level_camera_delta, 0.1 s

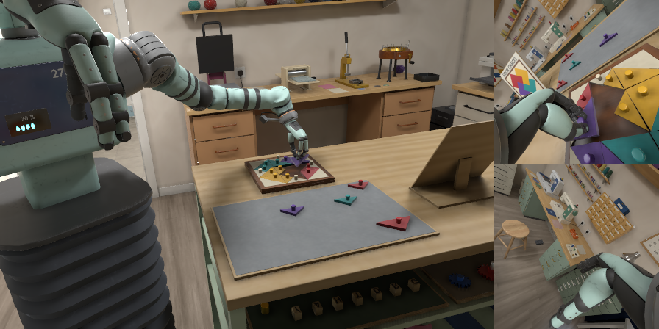R -138 79 310, -1 100 0, 64 0 -77, 81, tips 13 -10 103, 18 89 104, 3 90 105. L 143 465 1163, 0 100 0, -62 0 78, 4, tips 13 -29 104, 21 -45 106, 5 -45 105. Base. Camera 522, -2 39 92, 100 6 0

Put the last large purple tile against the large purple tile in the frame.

R500500500 L501505499500498500496t501494498i499505498m500500500 B500500500
